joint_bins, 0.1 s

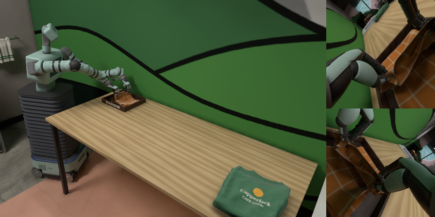R joints 108 16 -115 72 -143 70 -87, 626 18 81, 21 -5 -98, 96 -19 21, 0, tips 14 33 105, 17 46 104, 5 43 106. L joints 57 14 -4 62 56 -72 -2, 697 126 78, 18 -12 -98, -82 54 -21, 0, tips 13 -29 105, 18 -41 105, 3 -38 105. Torso joints 229. Base. Camera 1323 -1960 1020, -13 88 -45, 99 16 3

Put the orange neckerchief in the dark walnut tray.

127 126 127 129 126 129 130 0 128 128 128 128 128 128 128 128 128 126 128 128 129 128 129 127 0 128 128 128 128 128 128 128 128 128 128 128 128 128
